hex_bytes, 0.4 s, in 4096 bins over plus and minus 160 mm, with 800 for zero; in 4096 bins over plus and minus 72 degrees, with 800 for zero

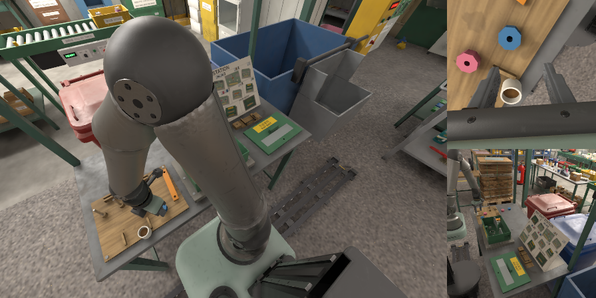R -248 626 185, 1 100 1, 94 0 -35, 53. Base. Camera 722, 0 80 59, 100 0 0

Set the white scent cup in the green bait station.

4D57008D08007FC7687A1800800800
